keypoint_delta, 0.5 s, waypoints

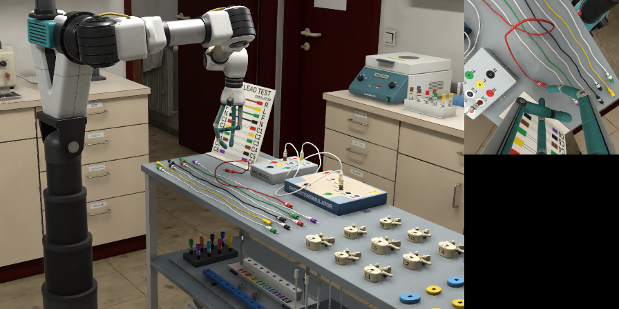R 5 663 2348, -4 100 3, -80 -5 60, 46, tips 0 53 154, 15 9 200, -16 9 199. Base. Camera 763, 0 28 96, 100 -2 0

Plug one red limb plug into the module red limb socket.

R496591511508498499511504488t500500500i501501500m500500500 B500500500
